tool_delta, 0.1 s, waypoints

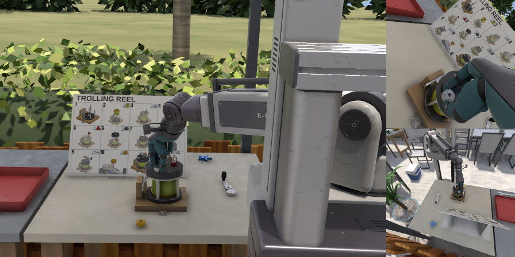R -90 484 1205, 1 100 -1, -45 1 89, 16, tips 10 32 121, 24 62 123, 6 64 122, -8 29 71, -16 30 61. Base. Camera 621, 1 29 96, 100 -3 0

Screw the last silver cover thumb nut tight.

R501503500499500578485t510514495i498494499m500494498r500499495l500500499 B500500500
